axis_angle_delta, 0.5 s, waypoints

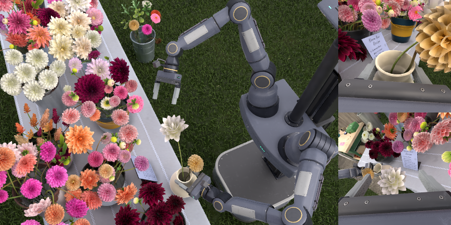R 542 -268 386, 51 62 -59, 44 -78 -44, 110. L 581 21 168, 42 -87 -25, -90 -44 0, 73. Camera 841 488 1608, -20 -48 -86, -91 41 -1

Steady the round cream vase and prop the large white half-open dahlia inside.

right position: 0.1 -0.1 -0.1; rotation: 0.42 0.68 -0.60 0.1
left position: 0.0 0.0 0.0; rotation: 0.58 -0.58 -0.57 0.1; gripper: 10.8
